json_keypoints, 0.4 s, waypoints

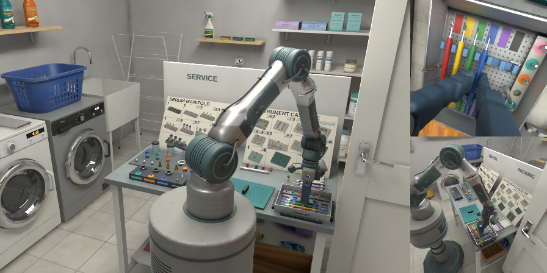R 503 -45 24, -16 -9 -98, 85 49 -19, 9. Base. Camera -596 -723 786, 59 71 -37, 77 -63 2
{"arm": {"points": [522.3, -34.6, 141.9, 490.2, -52.4, 26.8, 515.2, -38.2, 21.3]}, "base": [0.0, 0.0, 0.000]}

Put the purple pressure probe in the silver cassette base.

{"arm": {"points": [536.4, -27.8, 184.6, 506.5, -44.1, 68.6, 531.9, -29.6, 63.7]}, "base": [-0.1, 0.0, 0.000]}
